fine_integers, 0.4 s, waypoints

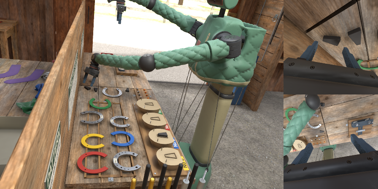R 755 -271 1370, 0 0 -100, 0 -100 0, 110. L 966 -135 888, 29 29 -91, -71 71 0, 72. Base. Camera 977 1530 1664, -24 -86 -44, -97 19 15
75540,-27080,136971,31405,0,-37,11000,96635,-13487,88798,-10482,25402,2245,7171,0,0,0

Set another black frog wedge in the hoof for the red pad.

75539,-27168,136954,31401,-2,-22,11000,96827,-13532,86201,-10477,25398,2260,7171,-3,4,2
